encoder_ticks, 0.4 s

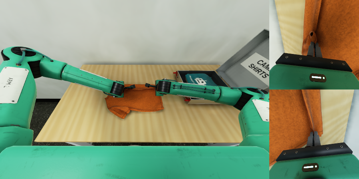R joints 68 44 -90 116 31 -75 -9, 604 -175 24, 61 -2 -79, 79 0 61, 3. L joints 96 28 -122 116 -142 67 18, 586 100 31, 62 0 -79, -79 1 -62, 4. Torso joints 594. Base. Head 0 50. Camera 132 0 581, 64 0 -77, 0 -100 0
2824,2552,1019,3369,2400,1190,1946,3,3135,2365,655,3371,438,2815,2253,4,594,0,0,2048,2049,2618

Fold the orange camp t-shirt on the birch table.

2822,2554,1018,3377,2396,1185,1950,0,3134,2366,655,3376,436,2819,2256,7,594,0,0,2048,2049,2618
